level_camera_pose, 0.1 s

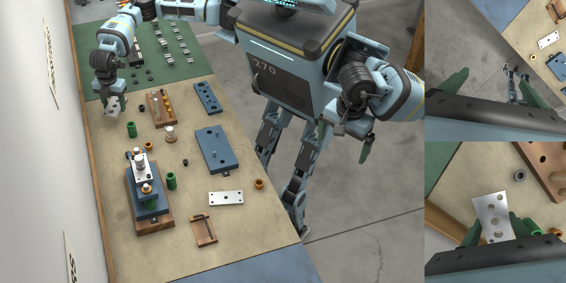R -405 1109 1267, 0 100 0, 97 0 -25, 58. L 295 855 796, 0 100 0, -74 0 68, 110. Base. Camera 2060, -3 72 70, 100 4 0
R399777567500600500597500475058 L574714449500600500426500568110 B500500500

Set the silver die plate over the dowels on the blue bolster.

R405767564500600500600500500048
